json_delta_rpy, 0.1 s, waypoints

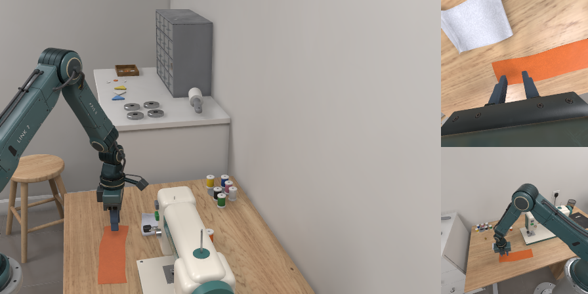R 459 43 43, 0 1 -100, -82 -57 0, 32. Camera -417 -744 784, 81 42 -40, 47 -88 3

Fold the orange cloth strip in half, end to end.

{"arm": {"position": {"x": 3.3, "y": 2.1, "z": -2.5}, "rotation": {"roll": 0.0, "pitch": 0.0, "yaw": 0.3}}}
